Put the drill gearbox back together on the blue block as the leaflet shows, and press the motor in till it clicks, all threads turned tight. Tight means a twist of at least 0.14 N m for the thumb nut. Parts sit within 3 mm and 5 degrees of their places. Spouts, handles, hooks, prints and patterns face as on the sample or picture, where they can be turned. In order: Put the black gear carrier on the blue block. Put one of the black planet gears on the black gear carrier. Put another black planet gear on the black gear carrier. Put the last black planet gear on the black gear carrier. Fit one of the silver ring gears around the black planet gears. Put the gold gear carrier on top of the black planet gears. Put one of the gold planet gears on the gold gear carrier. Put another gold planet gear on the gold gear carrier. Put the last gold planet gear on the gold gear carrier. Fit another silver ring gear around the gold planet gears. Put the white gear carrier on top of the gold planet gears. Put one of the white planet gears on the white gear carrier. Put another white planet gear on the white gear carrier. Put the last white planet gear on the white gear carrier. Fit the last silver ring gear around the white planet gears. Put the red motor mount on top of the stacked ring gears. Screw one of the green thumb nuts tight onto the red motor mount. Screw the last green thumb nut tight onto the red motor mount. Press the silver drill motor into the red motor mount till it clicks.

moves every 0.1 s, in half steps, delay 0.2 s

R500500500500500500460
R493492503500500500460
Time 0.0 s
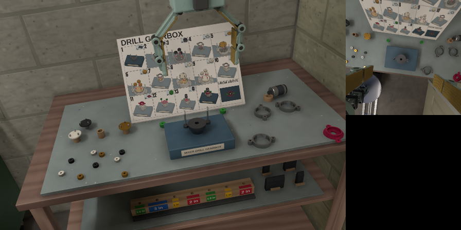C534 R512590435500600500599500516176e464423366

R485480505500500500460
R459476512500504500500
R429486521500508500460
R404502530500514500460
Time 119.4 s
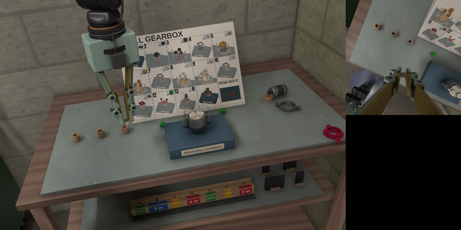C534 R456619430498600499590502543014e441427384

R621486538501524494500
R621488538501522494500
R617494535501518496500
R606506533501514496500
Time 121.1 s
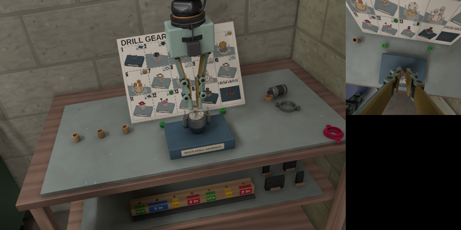C534 R506622446500600500599500516014e470442387

R500508500
R500510500
R500510500
R500508500
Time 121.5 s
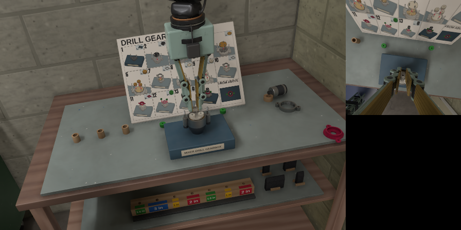C534 R506623446500600500599500515014e470442387

R500506500
R500504500
hold
hold
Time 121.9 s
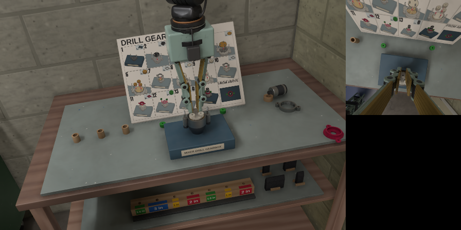C534 R506625446500600500599500515014e471444388

R500500500500500500510
R500500500500500500504
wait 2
R500492500
R500476500
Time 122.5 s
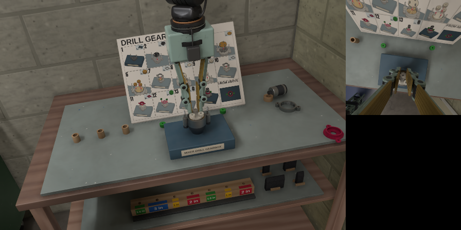C534 R506625446500600500599500515019e471444388

R506460503
R513452505
R536460513500498502500
R566474525500494500500
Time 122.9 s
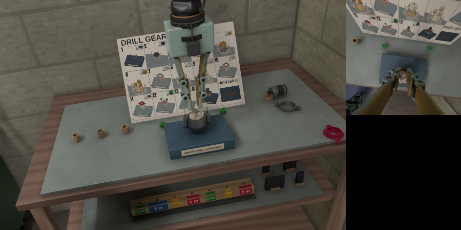C534 R506620446500600500599500515019e470441386

R594496532500490500540
R606508539500486500540
R614516541500484500540
R614520543500484498540
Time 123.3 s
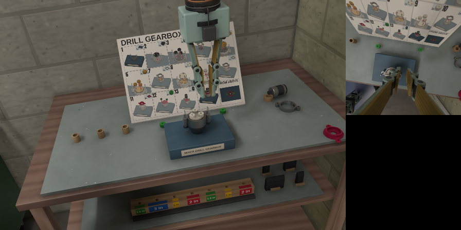C534 R516614449500600500598500518019e475443385

R614520541503484496540
R614520541505484497500
R614520541505482497500
R614522541503482494500
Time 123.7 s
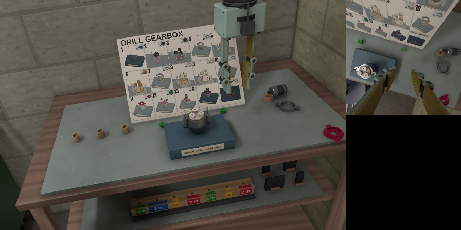C534 R543617459498600499595502531057e489457389

R612524540503484494500
R612532540503484494500
R603548536503484494500
R587568533503486494500
